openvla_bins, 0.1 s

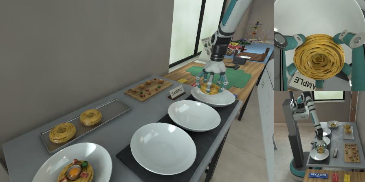R 405 -25 795, 2 89 46, -94 18 -30, 92, tips 0 -54 147, 51 -17 147, 32 44 146, -32 44 147, -52 -17 146. Base. Camera 456, -3 -89 -46

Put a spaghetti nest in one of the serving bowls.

133 130 129 128 128 128 125 128 128 128 128 128 128 128 128 128 128 128 128 128 128 128 128 128 128
